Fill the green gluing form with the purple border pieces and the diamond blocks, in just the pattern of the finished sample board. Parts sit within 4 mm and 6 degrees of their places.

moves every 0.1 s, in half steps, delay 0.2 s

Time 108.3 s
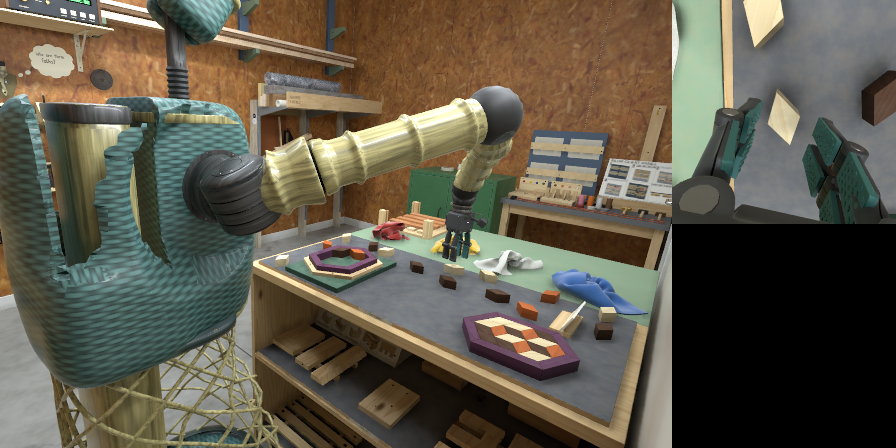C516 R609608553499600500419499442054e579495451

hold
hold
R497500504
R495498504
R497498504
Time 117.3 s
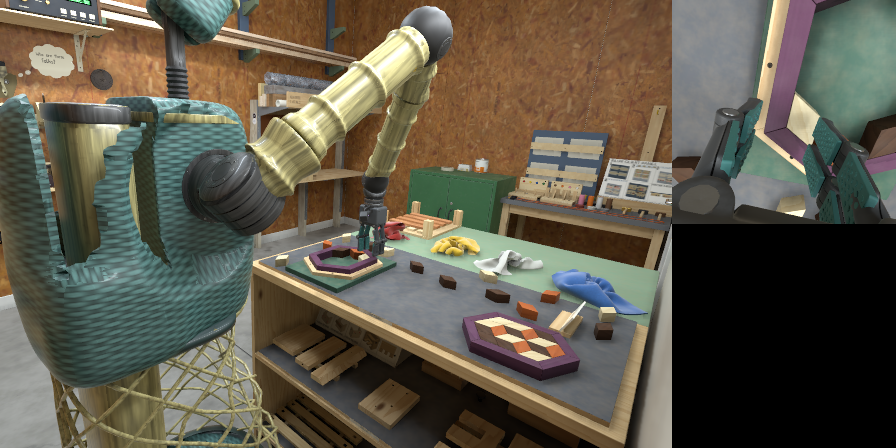C516 R539604551500600500436500577054e549454474

R601498456499564498500e514496460
R600500454500568500500e509494464
R601500456500568500500e508496470
R602498458499568498500e508498474
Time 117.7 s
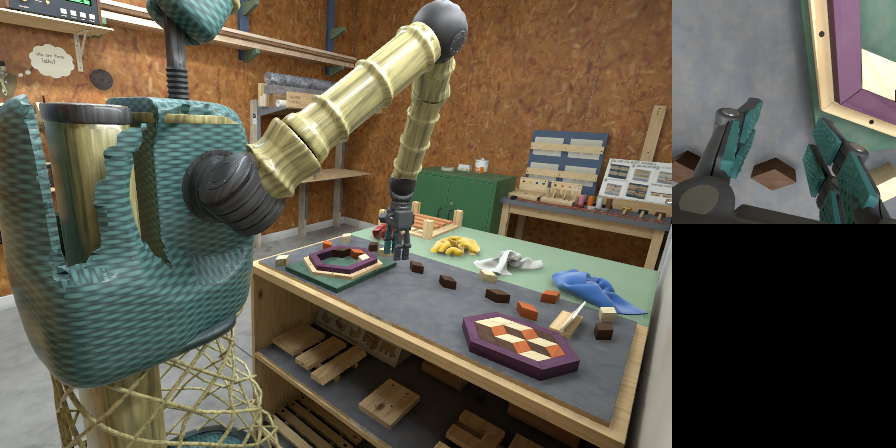C516 R564604540499600500484500599054e552454464

R602498458499566498500e510502475
R599500457499560498500e512506479
R592506460499550498500e515512484
R579512466499538498500e516516488
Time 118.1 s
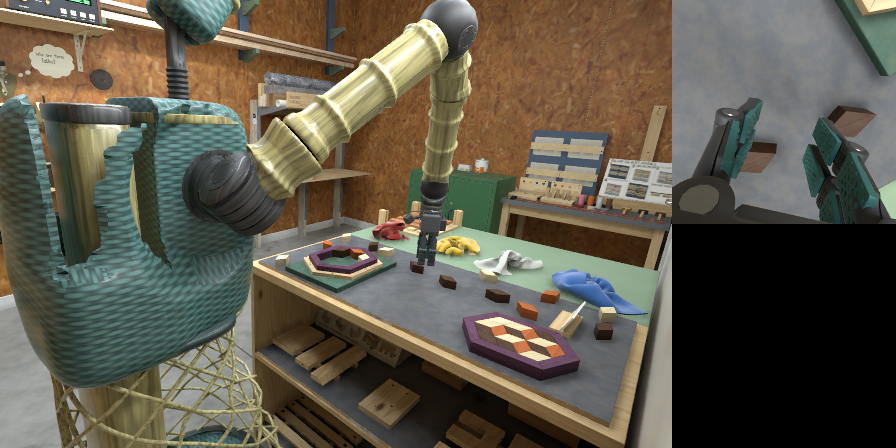C516 R583604532499600500526500597054e555455458

R551516477499524498500e513514496
R526516490499512498500
R509510496
hold
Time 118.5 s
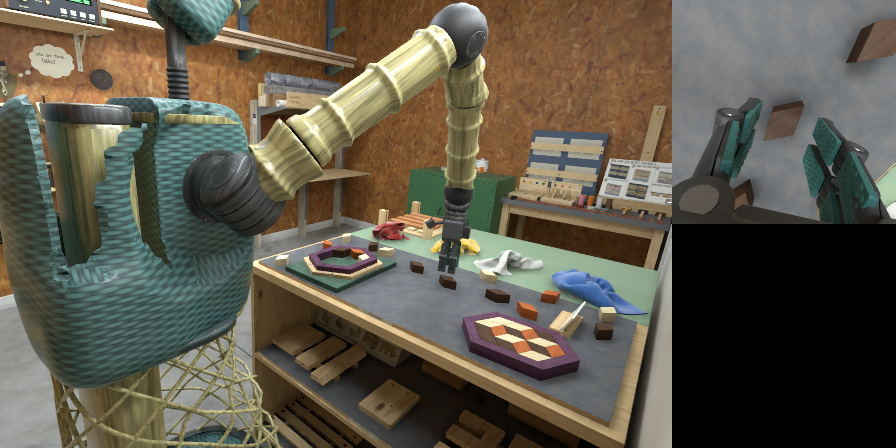C516 R595607526499600500545500589054e558458456

hold
hold
hold
R497500504
R495498504
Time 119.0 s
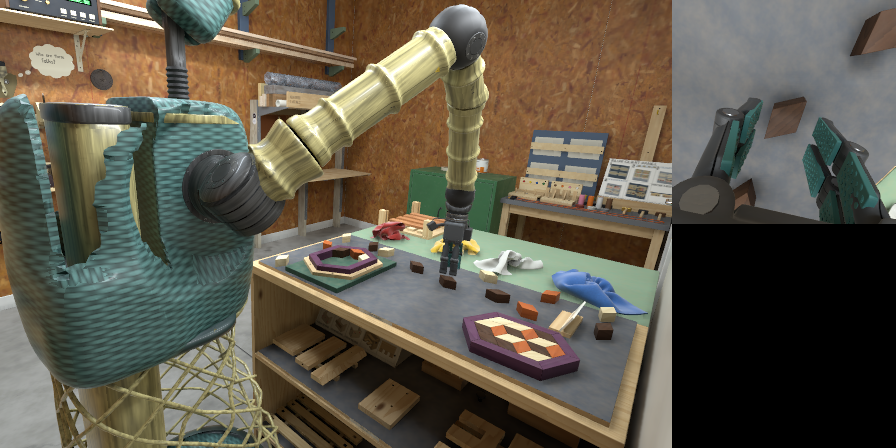C516 R596608526500600500545500589054e558459457

hold
hold
R500500500
hold
